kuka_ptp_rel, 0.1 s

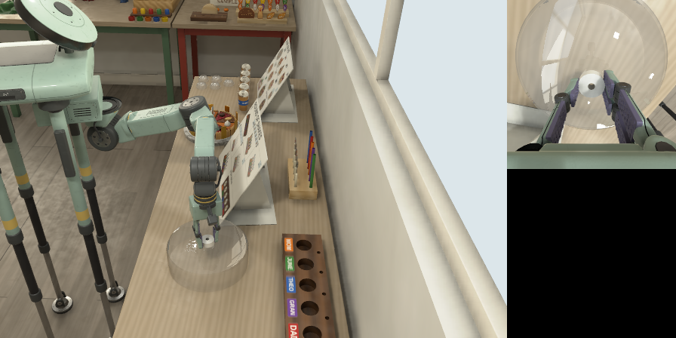R joints 21 109 92 79 71 92 -15, 500 -515 96, 0 0 -100, -100 -9 0, 37. Torso joints 601. Base. Camera 369 -1531 1045, 21 80 -57, 97 -24 2

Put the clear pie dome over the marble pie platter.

PTP_REL {A1 0.06, A2 0.32, A3 -0.25, A4 -0.28, A5 -0.25, A6 0.38, A7 0.12}
GRIP(26.4)
